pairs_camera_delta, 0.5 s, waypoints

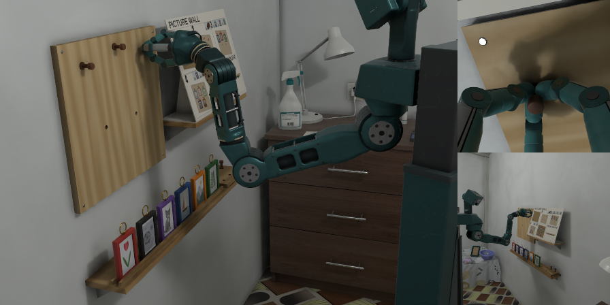R -221 -285 1442, -93 -8 37, -20 93 -31, 3, tips 0 -8 150, 10 6 149, -9 5 149. Base. Camera 1473, -4 -95 -32

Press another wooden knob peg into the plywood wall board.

position x=+4 y=+3 z=-2 rotation rx=-0.1 ry=-0.2 rz=-0.1 grip=-3 thumb thumb_x=+0 thumb_y=+8 thumb_z=-5 index index_x=-13 index_y=-7 index_z=-6 middle middle_x=+12 middle_y=-7 middle_z=-7 | base forward=+1 left=+0 turn_left=+0.0
